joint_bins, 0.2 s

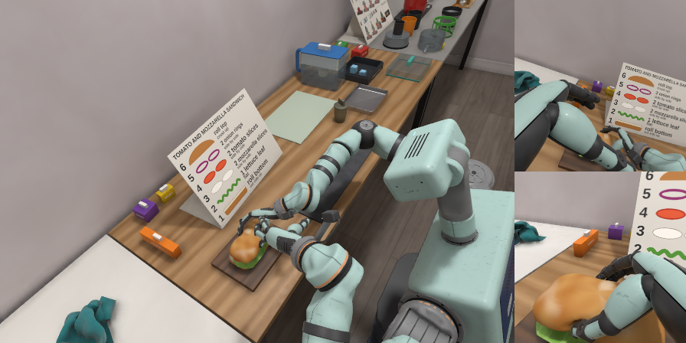R joints 116 35 -85 97 54 -52 142, 604 161 74, 3 71 -70, 100 2 7, 60, tips 13 1 104, 18 73 105, 3 75 105. L joints 26 101 50 137 115 -81 145, 449 207 309, 40 -77 -49, -87 -49 6, 81, tips 13 10 103, 18 -89 104, 3 -89 105. Torso joints 76. Base. Camera 194 570 887, 47 -55 -69, -81 -58 -9

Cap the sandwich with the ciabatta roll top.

128 128 128 128 128 128 128 255 128 118 125 128 140 124 128 138 126 128 128 128 128 128 128 128 255 128 128 128 128 128 128 128 128 128 128 128 128 128
